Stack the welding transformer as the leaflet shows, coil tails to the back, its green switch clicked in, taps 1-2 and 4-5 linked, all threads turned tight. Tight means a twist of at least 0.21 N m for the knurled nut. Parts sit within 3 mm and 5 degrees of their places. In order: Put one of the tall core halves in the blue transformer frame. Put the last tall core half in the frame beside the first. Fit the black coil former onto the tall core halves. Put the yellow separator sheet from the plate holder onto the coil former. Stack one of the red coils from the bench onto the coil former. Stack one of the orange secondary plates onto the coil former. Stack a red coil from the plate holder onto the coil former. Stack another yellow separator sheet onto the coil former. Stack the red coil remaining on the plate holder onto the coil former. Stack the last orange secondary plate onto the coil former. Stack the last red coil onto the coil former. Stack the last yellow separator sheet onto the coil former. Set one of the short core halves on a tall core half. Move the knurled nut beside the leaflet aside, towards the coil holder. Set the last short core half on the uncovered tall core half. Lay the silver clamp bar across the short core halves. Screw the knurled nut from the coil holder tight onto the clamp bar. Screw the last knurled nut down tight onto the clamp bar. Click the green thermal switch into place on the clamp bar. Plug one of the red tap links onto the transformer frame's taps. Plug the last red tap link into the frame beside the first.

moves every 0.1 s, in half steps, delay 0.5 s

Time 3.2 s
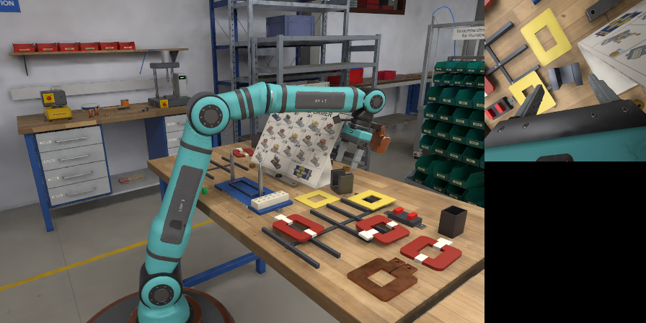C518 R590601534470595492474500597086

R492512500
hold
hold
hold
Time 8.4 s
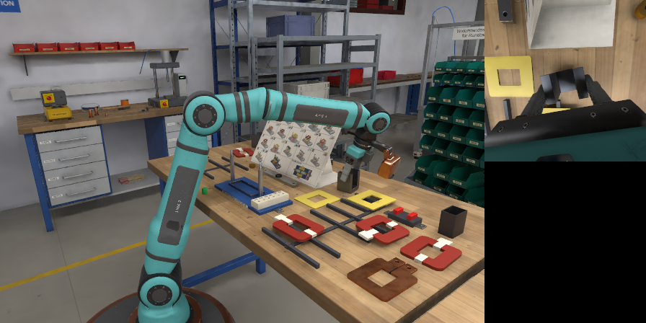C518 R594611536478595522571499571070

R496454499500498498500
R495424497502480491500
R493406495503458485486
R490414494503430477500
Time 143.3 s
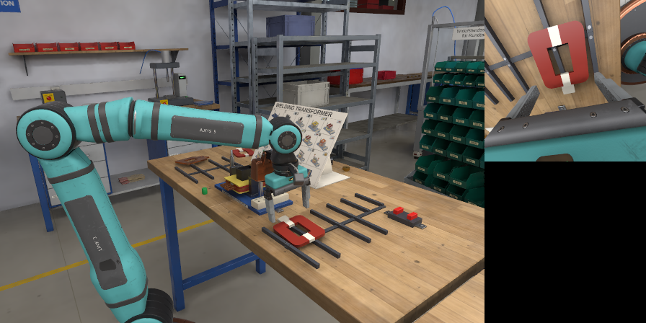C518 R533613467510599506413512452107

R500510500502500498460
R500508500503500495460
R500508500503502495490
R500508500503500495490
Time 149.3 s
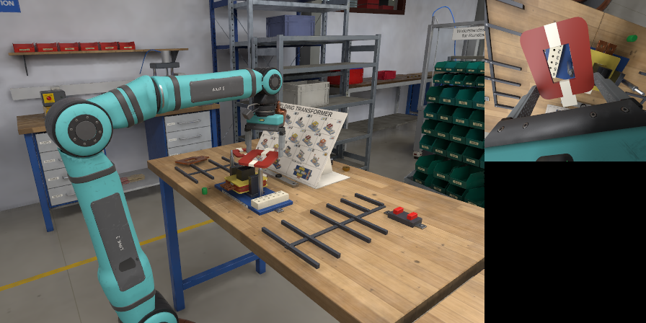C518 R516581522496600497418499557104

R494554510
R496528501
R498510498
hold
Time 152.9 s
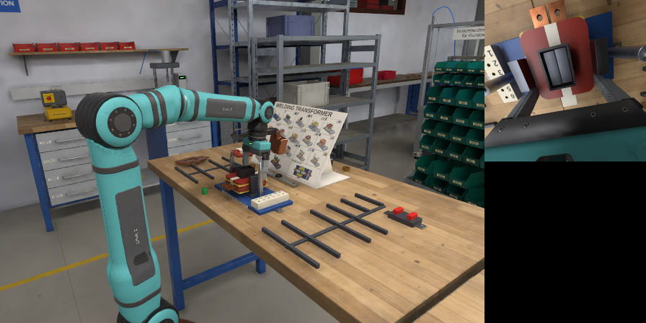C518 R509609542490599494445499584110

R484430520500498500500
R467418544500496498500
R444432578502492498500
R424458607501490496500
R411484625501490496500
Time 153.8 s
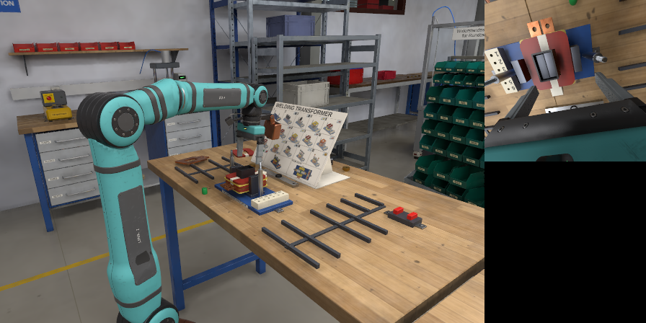C518 R501595553491599494442500581110

R405514634502490498500
R405516634502490498500
R405516632502488498500
R405518632501488496500
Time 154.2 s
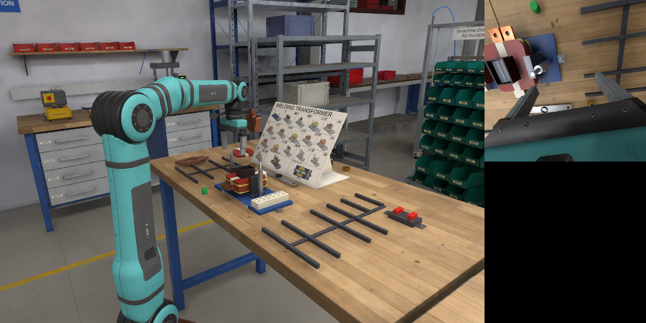C518 R486595575495600494436502577110

R407520632501488496500
R407524632499490496500
R408528629499490496500
R413536624500490498500
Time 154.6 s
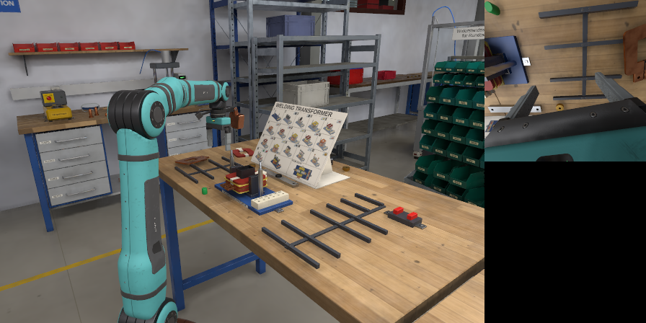C518 R470598598498600493432504573110

R421544612502490498500
R443546583
R462542552502496500500
R484528522
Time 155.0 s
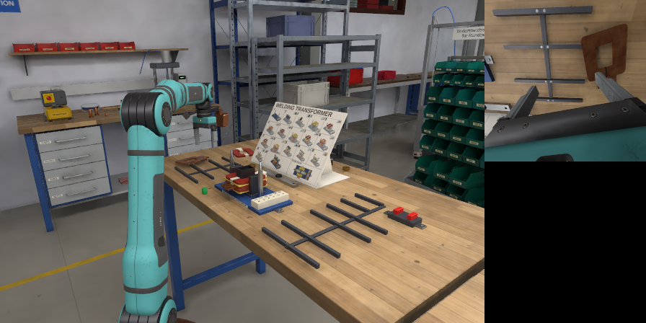C518 R454601620502600492427507568110

hold
R498502500
hold
hold
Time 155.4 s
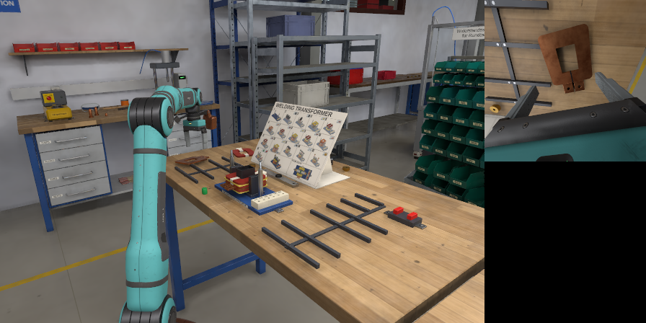C518 R443609636504600492424508565110

R503512495498500500497
R507530494496500501500
R507548494494500499500
R505554495
R501546496
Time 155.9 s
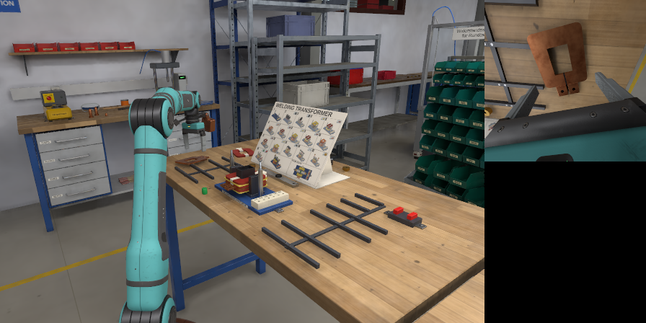C518 R442611638503600493424507565110

R501530496
R501514496
hold
hold
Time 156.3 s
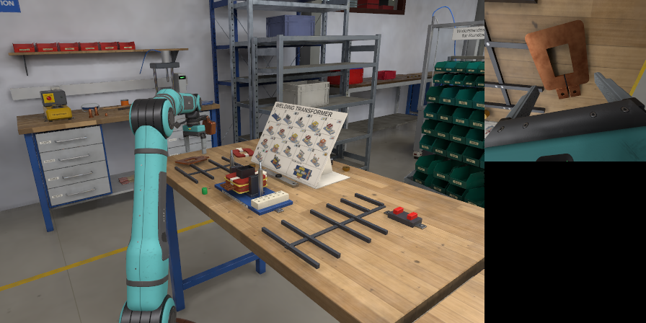C518 R443617637503599490424509564107

hold
R500498498500500500460
R500498498500500500460
R500498498500500500460
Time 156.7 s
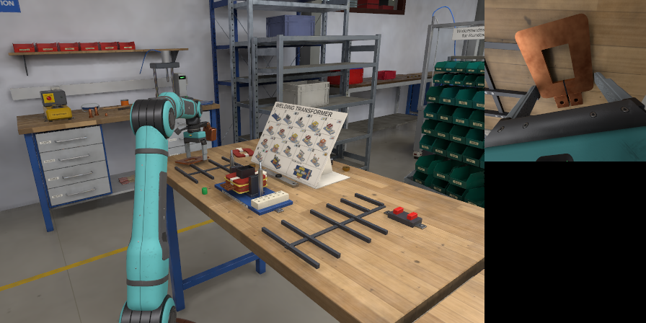C518 R443622637504599490424509564107

R500498498500500500490
R500488498500500500490
R502472498500500500490
R502454498
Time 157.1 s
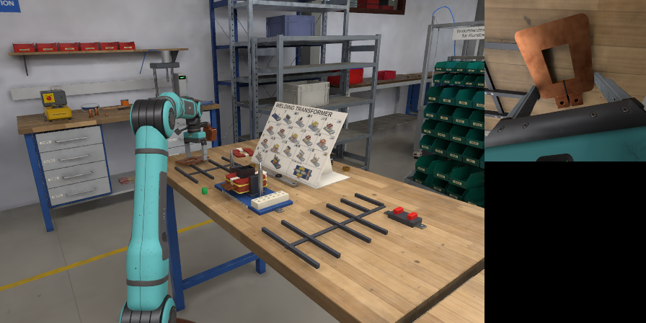C518 R443622637504599490424509564103

R501440496
R499444496
hold
R500480498
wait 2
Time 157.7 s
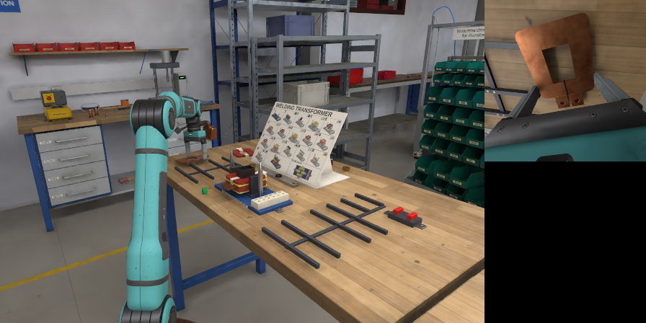C518 R443619637504599490424509564104

hold
hold
R501492496
hold
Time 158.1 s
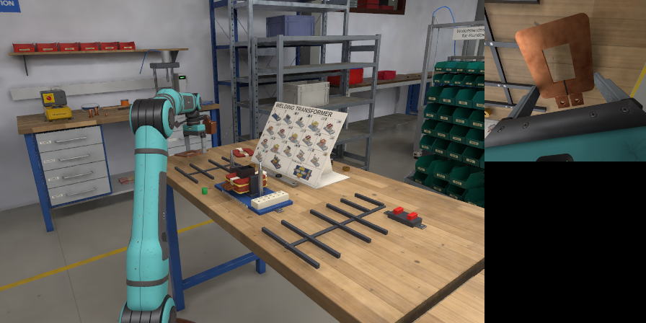C518 R443614637504599490424509564104

hold
R501476494498498502500
R503458487498494502500
R515434466499478504500
R526418443501460506500
R540412415502438508500
R550418392500422508500
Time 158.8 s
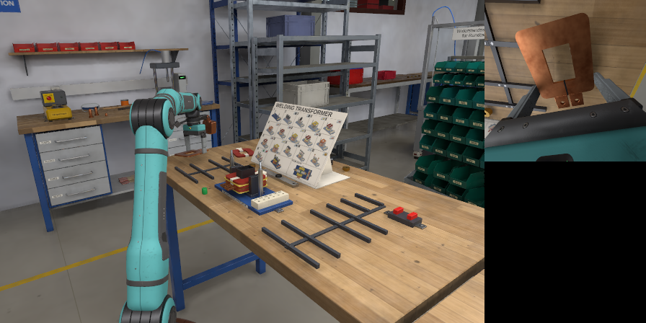C518 R443613637504599490424509564104

R557430381500410508500
R558440374500406508500
R560450374500406510500
R557456372500406508500
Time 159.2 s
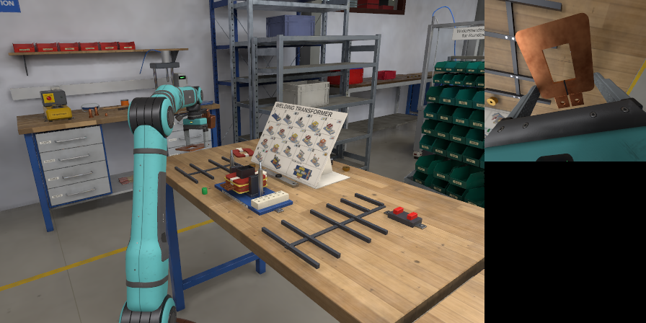C518 R447602629503600491412507547104

R560462374500406508500
R559464372499404506500
R559466372499404506500
R559468372499404506500
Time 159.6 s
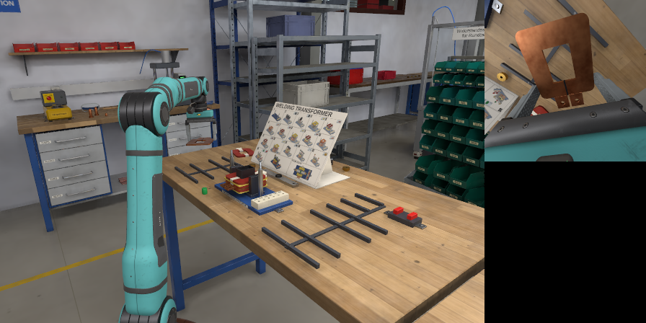C518 R457592609503600493400502495104

R560468374501406504500
R560470374501406504500
R560472374501406504500
R559476372500406502500
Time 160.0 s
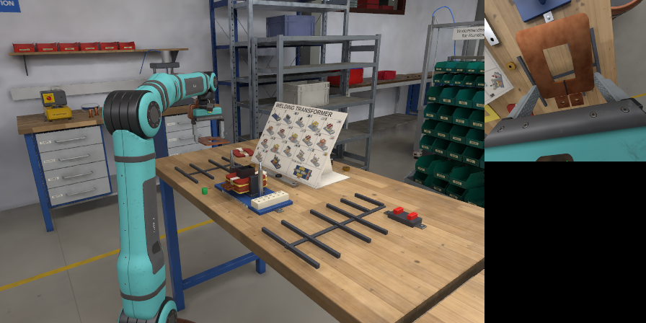C518 R467586588501600495419498441104

R560482374500406502500
R559492372502404502500
R559508372502404500500
R558526376502408500500
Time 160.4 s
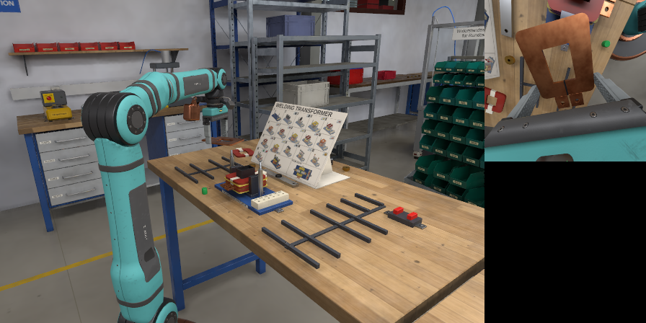C518 R477582567500600498464498407104

R547554399502426498500
R534574431500448498500
R518574463500472498500
R509556484
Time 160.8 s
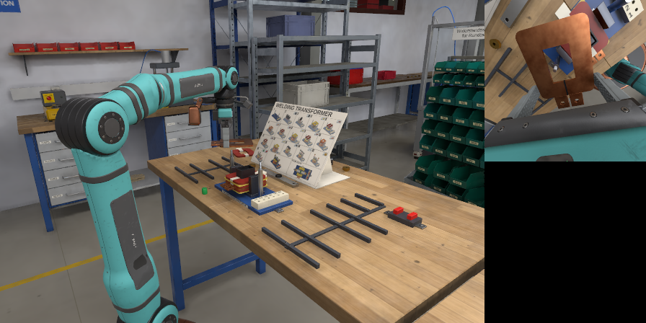C518 R487581546499600500520500402104

R501530494
hold
hold
hold
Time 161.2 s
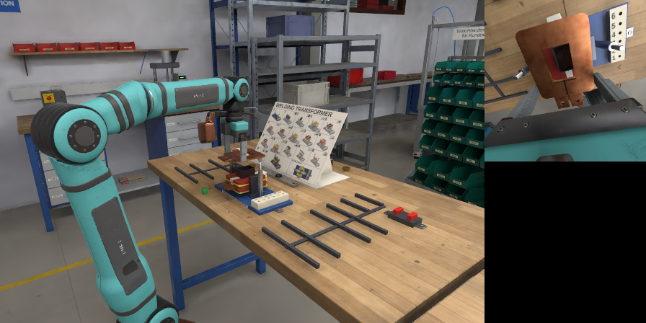C518 R494592532499600500554501416104

hold
R500494498502500498500
R500498498
R500502500503500497500
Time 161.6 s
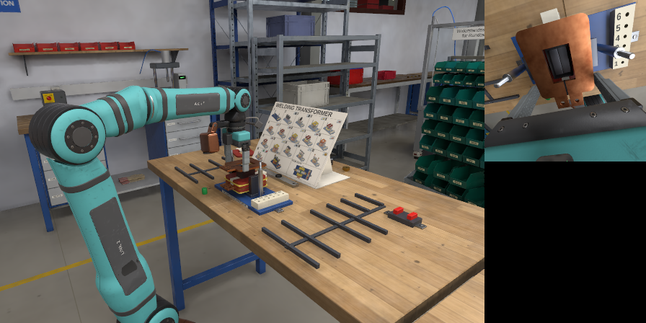C518 R494597531499600500555501417104

R500506500
R498508500503500497500
R498508498
R498508498
R500506498
hold
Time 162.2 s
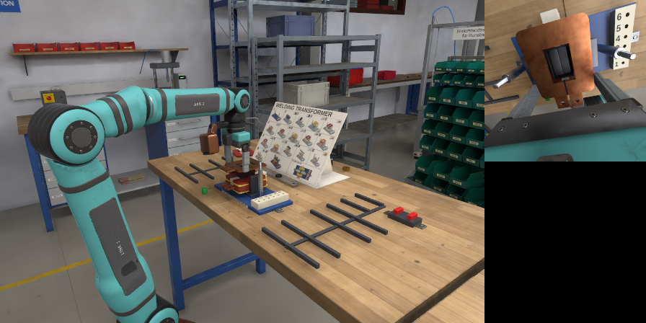C518 R494598531500600501555501417104

hold
hold
hold
hold
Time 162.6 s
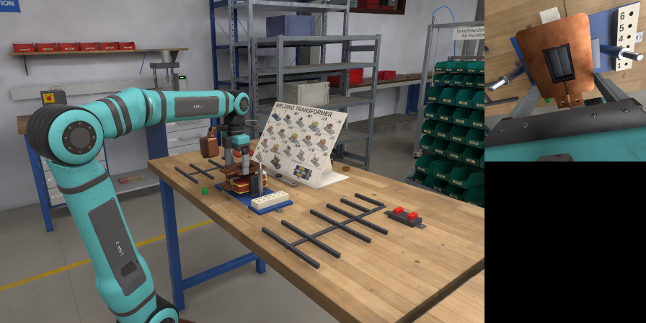C518 R494600531500600502555501417104

R498494500
hold
R498496500
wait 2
R498494498
hold
R498496498
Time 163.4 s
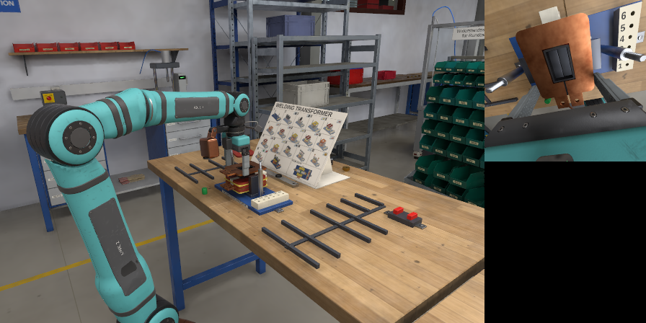C518 R494601532500600502555501417104

R500510500
R500524500
R500530500
R498526498
R498514498
R498504498
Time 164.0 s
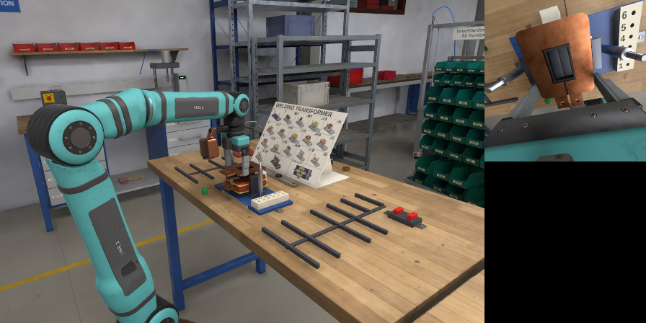C518 R494601532500600502555501417104

hold
hold
hold
R500498498500500500510
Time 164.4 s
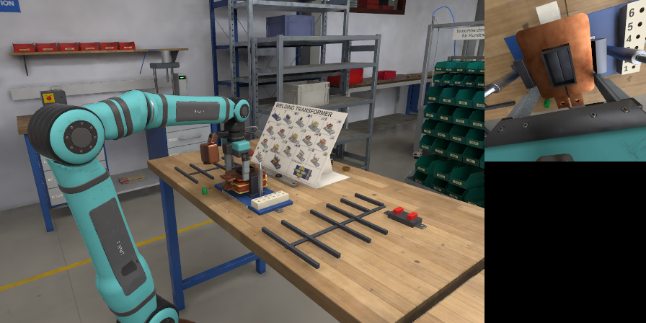C518 R494606532500600502555501417104

hold
hold
hold
R498488498
R498468498
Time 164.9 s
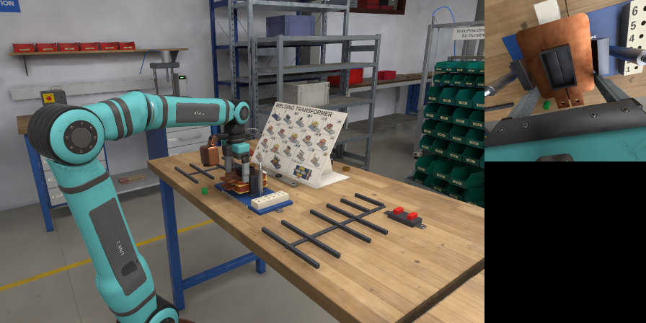C518 R494607532500600502555501417104

R498432502
R500392508500504498500
R501370533500512500500
R501370567500526500500
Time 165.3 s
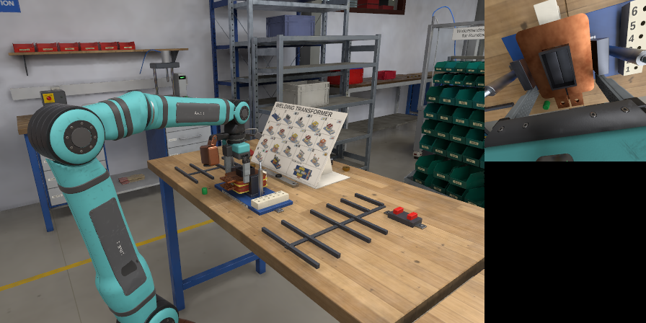C518 R494607532500600501555501417110

R501396606500542502500
R503432639500554502500
R501466658500560502500
R500494666500562500500
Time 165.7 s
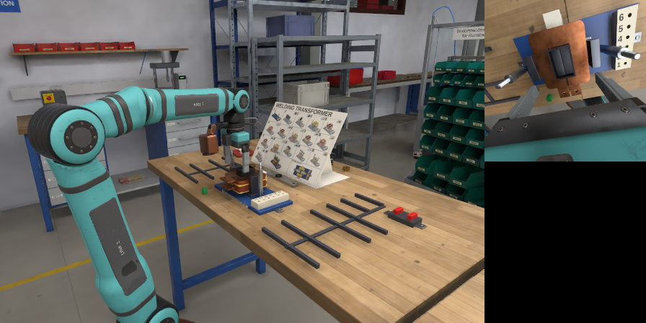C518 R494592533501600501553501415110

R501514668500564500500
R501528668502564502500
R501536668502564502500
R503540667502564502500
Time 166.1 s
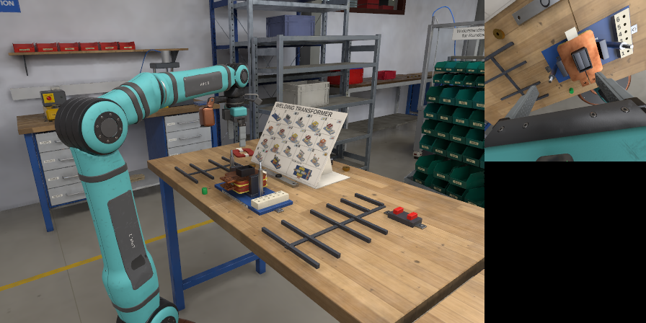C518 R494578554501600501528501404110

R503540667502564502500
R503542667502564502500
R502542666502562500500
R502542666502562500500
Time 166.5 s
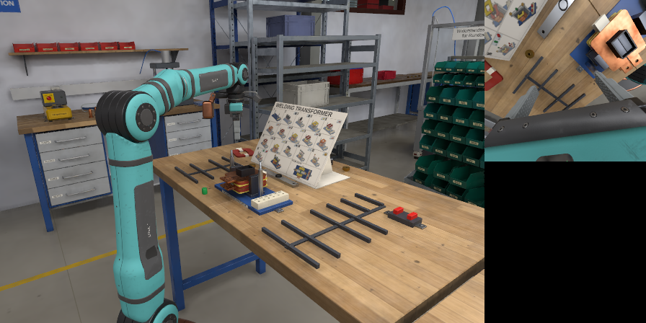C518 R495581582501600500491500400110

R502544666502562500500
R502546664502564502500
R504550663500564502500
R503554661500562502500
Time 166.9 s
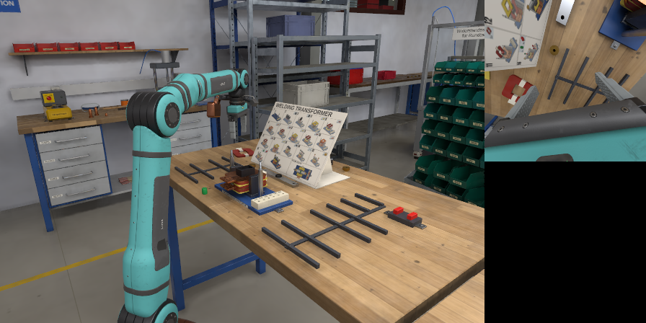C518 R495588611500600500455500411110

R504560655500560500500
R502568645502556500500
R502570618502546500500
R502566580502530500500
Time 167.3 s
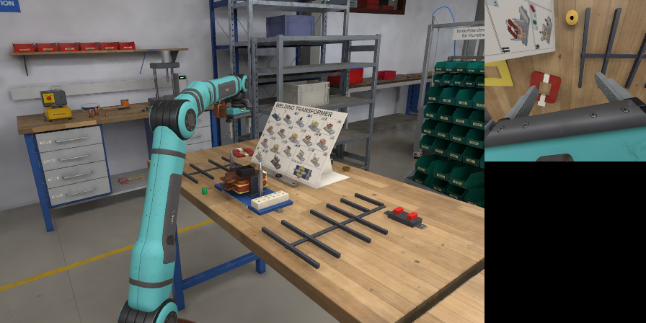C518 R495595639500600500425500433110

R501548543502516500500
hold
hold
hold
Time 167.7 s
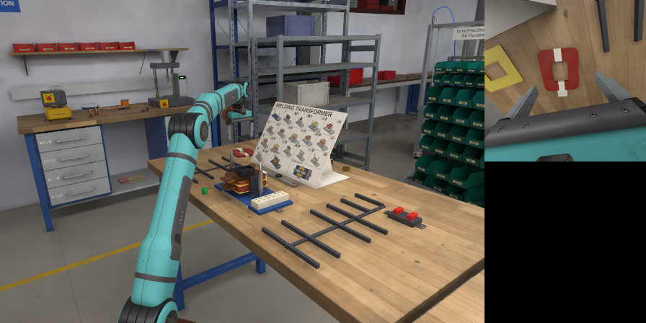C518 R495606664500600500408500461110

R502500498500500500500
hold
R502500498
R500512498
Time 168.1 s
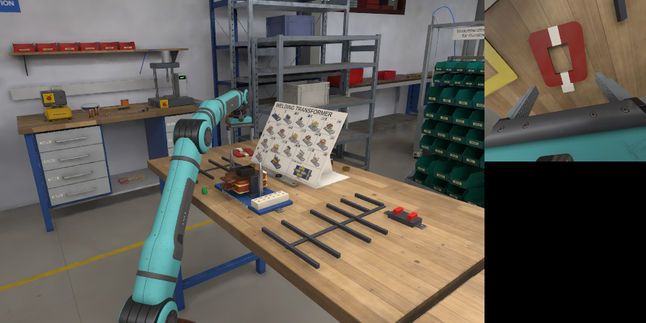C518 R496612670500600500405500468110

R500530498
R499546496
R501552496
R501542496
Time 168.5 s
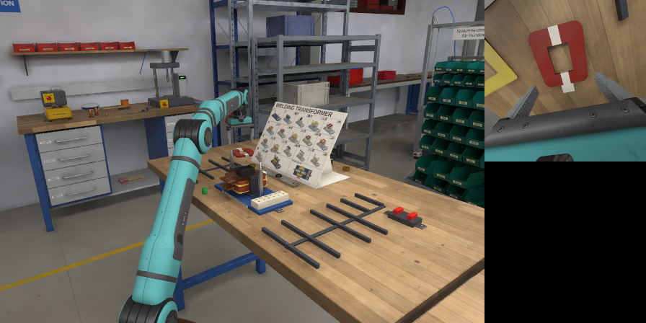C518 R496613670500600500405500468110

R502528498
R500512498
hold
hold
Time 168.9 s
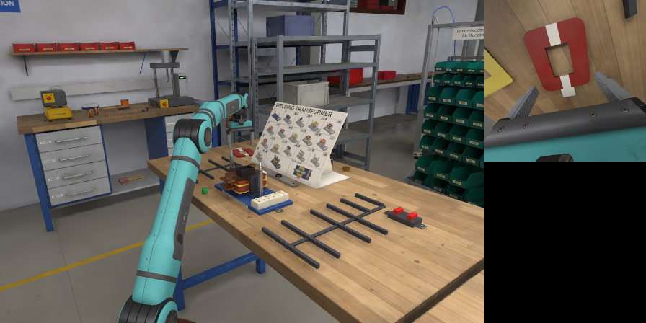C518 R496620670500600500405500468110

hold
R502498498500500500460
R502498498500500500460
R500496498500500500460
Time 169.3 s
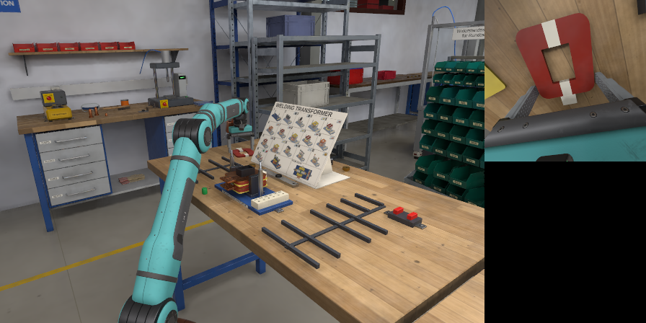C518 R496624670500600500405500468110

R500496498500500500490
R500488498500500500490
R500470498500500500490
R499452496
R501440496
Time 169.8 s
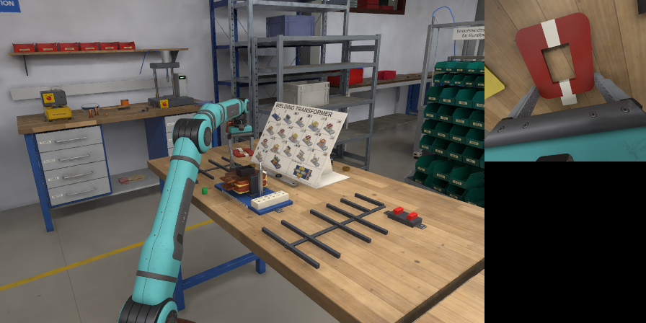C518 R496624670500600500405500468104

R501446496
hold
R499482496
hold
hold
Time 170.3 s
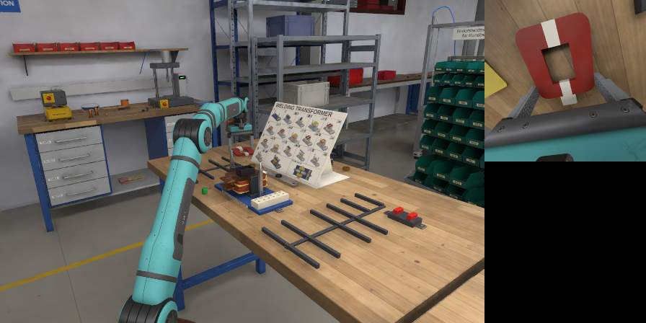C518 R496620670500600500405500468104

hold
hold
hold
hold
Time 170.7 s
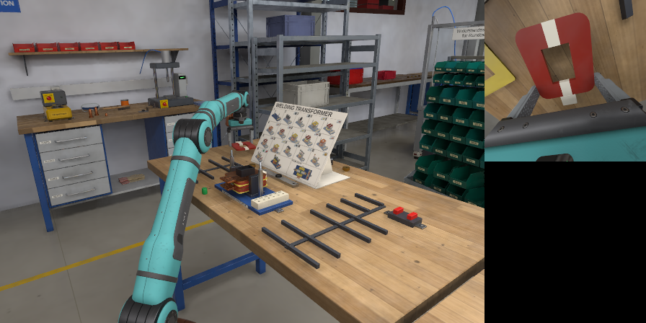C518 R496615670500600500405500468104

R501492496
R503492495
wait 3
R500480492498502498500
R502464481498504498500
R504444456500512500500
R508432426500520500500
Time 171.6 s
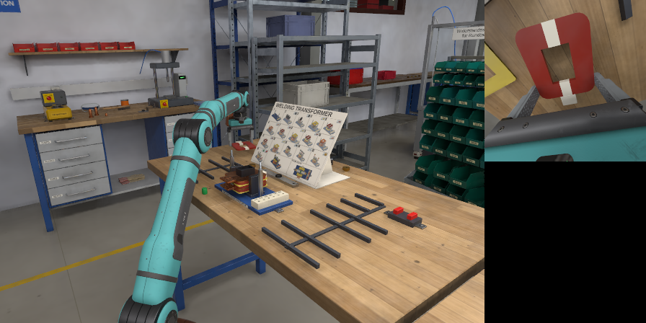C518 R496615669500600500405500468104

R511428393500530500500
R512432370500536500500
R513440358500542500500
R514446351498542500500
R515452349498544498500
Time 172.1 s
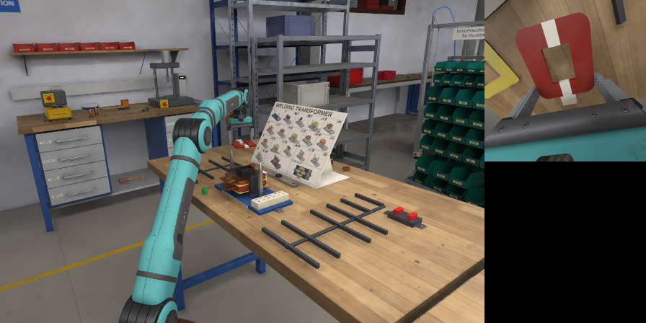C518 R496610666500600500404500472104

R515456349498544498500
R515458347498544498500
R515460347498544500500
R515462347498542500500
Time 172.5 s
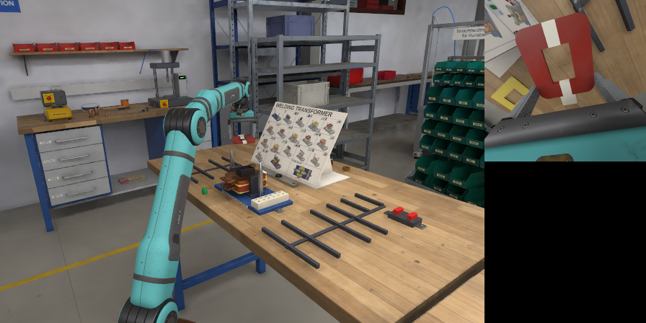C518 R499599645500600501400500493104

R515462347500544500500
R515462347500544498500
R514462345498544498500
R516464345498544500500
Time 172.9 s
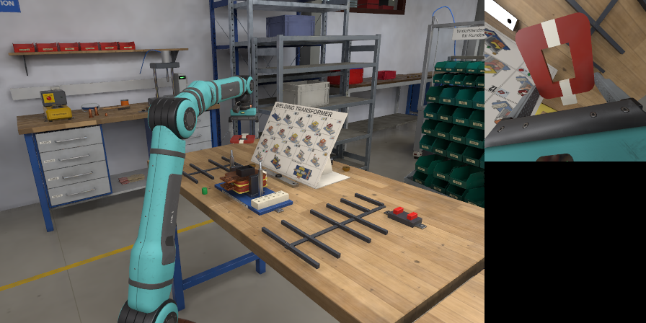C518 R501593619500600500402500519104

R517468347498544500500
R517474347498544500500
R514482345498544500500
R514498345498544500500
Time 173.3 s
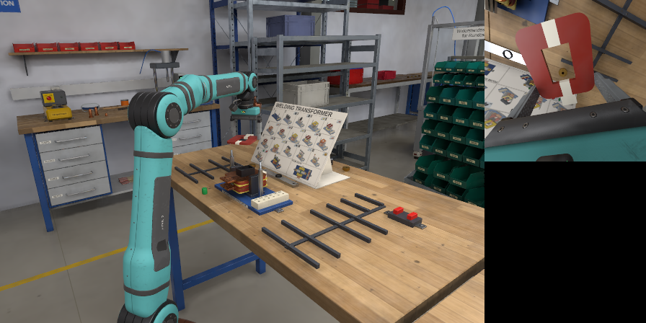C518 R504587594500600501410500544104

R512516354498542500500
R511544385498534500500
R507566421498522498500
R505568458498512500500
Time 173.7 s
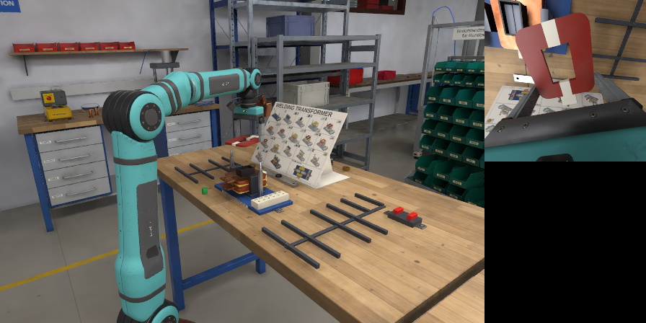C518 R507583568500600500425500566104

R500554482
R499528494
hold
hold
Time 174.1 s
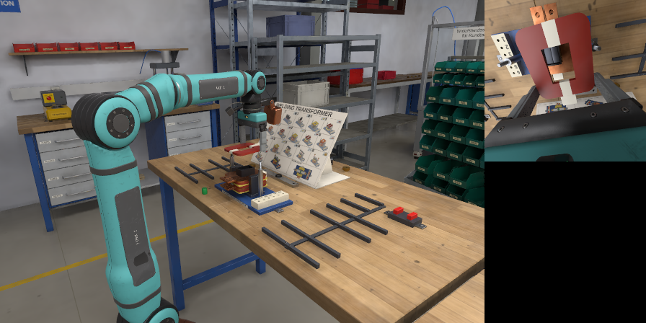C518 R509588545500600501442500582104

hold
hold
R500496498
hold
